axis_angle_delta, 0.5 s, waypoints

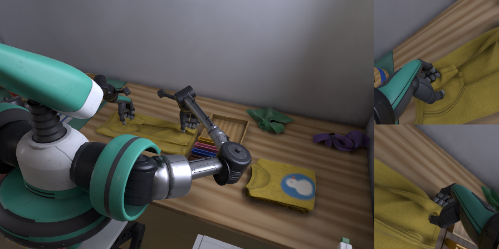R 555 -128 873, -21 7 -97, 98 1 -21, 36, tips 15 21 124, 21 72 125, 4 72 126, -12 73 122, -27 74 109. L 517 135 875, -21 -13 -97, -98 1 21, 36, tips 15 -21 124, 21 -72 125, 4 -72 125, -12 -73 122, -27 -75 109. Base. Camera -298 -504 1680, 70 30 -65, 37 -93 -3

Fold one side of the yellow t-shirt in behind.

right position: -8.5 0.0 -0.1; rotation: -0.97 -0.24 -0.05 0.8; gripper: 3.7; thumb: 0.0 0.0 0.0; index: 0.0 0.0 0.0; middle: 0.0 0.0 0.0; ring: 0.0 0.0 0.0; little: 0.0 0.1 0.0
left position: -11.9 0.2 -0.3; rotation: 0.17 0.69 0.71 0.6; gripper: 3.6; thumb: 0.0 0.0 0.0; index: 0.0 -0.1 -0.1; middle: 0.0 0.0 0.0; ring: -0.1 0.1 0.0; little: 0.0 0.0 0.0
base: 0.0 0.0 0.0
